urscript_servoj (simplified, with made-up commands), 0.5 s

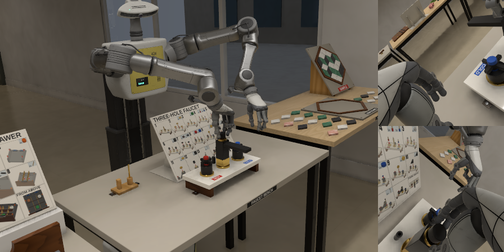R joints 92 42 -94 85 132 -47 -56, 663 -39 207, 1 -1 -100, -14 99 -1, 37, tips 14 24 134, 26 78 135, 6 77 135, -11 43 71. L joints 95 64 -126 117 25 -34 101, 640 213 172, 0 0 -100, -97 26 0, 46, tips 14 -20 134, 26 -82 136, 7 -82 135, -11 -44 71. Torso joints 806. Base. Camera 1692 -1122 717, -72 63 -30, 67 74 -6
right: servoj([1.6038, 0.7296, -1.6427, 1.4821, 2.2953, -0.8164, -0.9803])
right: rq_move(163)
right: set_thumb([0.014, 0.024, 0.134])
right: set_index([0.026, 0.078, 0.135])
right: set_middle([0.006, 0.077, 0.135])
right: set_ring([-0.011, 0.043, 0.071])
left: servoj([1.6659, 1.1145, -2.2071, 2.0390, 0.4408, -0.5871, 1.7703])
left: rq_move(142)
left: set_thumb([0.014, -0.020, 0.134])
left: set_index([0.026, -0.082, 0.136])
left: set_middle([0.007, -0.082, 0.135])
left: set_ring([-0.011, -0.044, 0.071])
set_torso([0.806])
set_base([0.000, 0.000, 0.0000])

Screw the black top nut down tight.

right: servoj([1.5445, 0.3789, -1.4310, 0.8973, 2.2557, -1.7079, -1.9840])
right: set_middle([0.006, 0.076, 0.135])
left: servoj([1.6678, 1.1163, -2.2082, 2.0412, 0.4422, -0.5867, 1.7695])
left: rq_move(141)
left: set_thumb([0.014, -0.019, 0.134])
left: set_middle([0.006, -0.082, 0.135])
set_base([0.000, 0.000, -0.0001])
